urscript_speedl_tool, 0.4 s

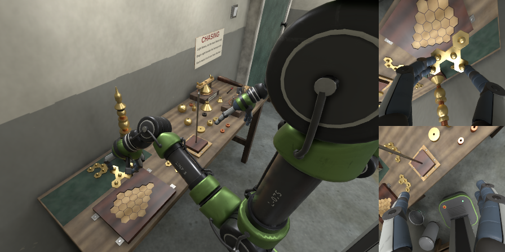R 199 522 710, -24 95 22, 94 17 30, 126, tips 0 -75 146, 12 74 147, -12 74 147. L -209 560 479, -23 95 19, -96 -20 -17, 60, tips 0 52 145, 12 -19 149, -12 -29 148. Base. Camera 736, 1 61 79, 100 -2 0

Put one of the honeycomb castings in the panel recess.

speedl(in_tool([0.000, 0.000, 0.000, 0.00, 0.00, 0.00]), a=5) # right
rq_move(0) # right
set_thumb([0.000, 0.000, 0.000]) # right
set_index([0.000, 0.000, 0.000]) # right
set_middle([0.000, 0.000, 0.000]) # right
speedl(in_tool([0.067, -0.054, 0.188, 0.42, 0.42, -0.07]), a=5) # left
rq_move(165) # left
set_thumb([0.000, 0.000, 0.000]) # left
set_index([0.000, 0.000, 0.000]) # left
set_middle([0.000, 0.000, 0.000]) # left
set_base([0.000, 0.000, 0.000])
